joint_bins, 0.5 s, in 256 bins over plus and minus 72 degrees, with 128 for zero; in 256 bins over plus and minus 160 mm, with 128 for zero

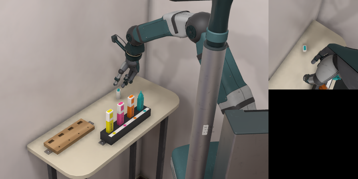R joints -31 35 88 48 85, 549 339 125, -24 55 -80, 56 -59 -58, 24, tips 15 20 124, 15 74 126, 7 44 74. Torso joints 574. Base. Camera -905 455 1083, 82 -10 -56, -10 -99 3

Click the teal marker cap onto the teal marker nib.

130 147 100 149 191 63 128 128 128 128 128 128 128 128 128 128 128 128 128
